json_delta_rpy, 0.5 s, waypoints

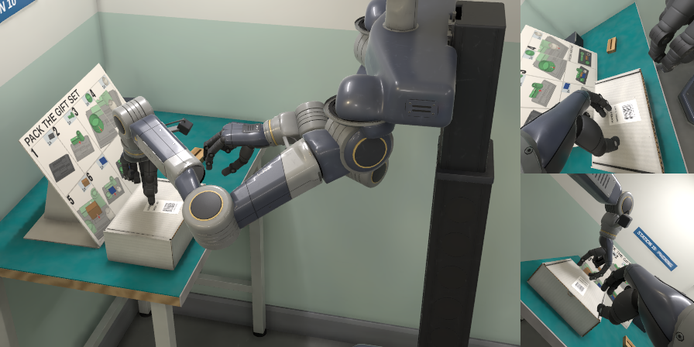R 410 30 170, 55 2 -83, 81 21 54, 24, tips 15 27 124, 24 66 125, 7 66 125, -10 40 66, -21 39 59. L 547 106 128, -9 19 -98, -40 89 21, 49, tips 15 -16 124, 25 -83 126, 6 -77 125, -10 -40 66, -22 -39 60. Base. Camera -48 1458 1057, 21 -83 -52, -97 -23 -3

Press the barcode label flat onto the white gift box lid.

{"right": {"position": {"x": -0.7, "y": 0.7, "z": 0.2}, "thumb": {"thumb_x": 0.1, "thumb_y": -0.5, "thumb_z": 0.0}, "index": {"index_x": 0.0, "index_y": -0.3, "index_z": 0.1}, "ring": {"ring_x": 0.0, "ring_y": 0.0, "ring_z": 0.1}, "little": {"little_x": 0.3, "little_y": -0.1, "little_z": -0.2}}, "left": {"position": {"x": -40.3, "y": 66.3, "z": 45.3}, "rotation": {"roll": -0.1, "pitch": 0.0, "yaw": 11.5}, "grip": 0.48, "thumb": {"thumb_x": 0.1, "thumb_y": 0.0, "thumb_z": 0.0}, "index": {"index_x": -1.6, "index_y": 4.6, "index_z": -0.1}, "middle": {"middle_x": 0.2, "middle_y": -0.7, "middle_z": -0.6}, "ring": {"ring_x": 0.0, "ring_y": -0.4, "ring_z": -0.2}, "little": {"little_x": 0.2, "little_y": 0.0, "little_z": -0.7}}, "base": {"forward": 0.2, "left": 0.1, "turn_left": 0.0}}
